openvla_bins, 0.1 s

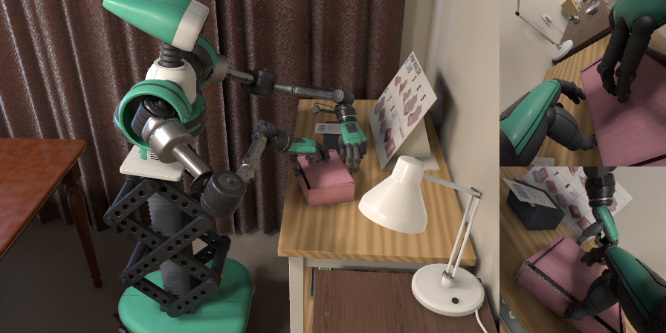R 196 -3 1760, 33 76 56, 89 -45 8, 88, tips 15 -5 124, 24 98 125, 7 98 126, -10 41 66, -22 39 59. L 319 -6 1777, 3 92 38, -19 -37 91, 68, tips 15 -5 124, 23 -88 125, 6 -88 126, -10 -40 66, -21 -39 60. Base. Camera 1798, -5 -85 -52

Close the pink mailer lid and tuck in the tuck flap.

129 127 129 128 131 130 234 128 128 128 128 128 128 128 128 128 128 128 128 128 128 128 129 129 127 128 132 130 180 128 128 128 128 128 128 128 128 128 128 128 128 128 128 128 128 128 128
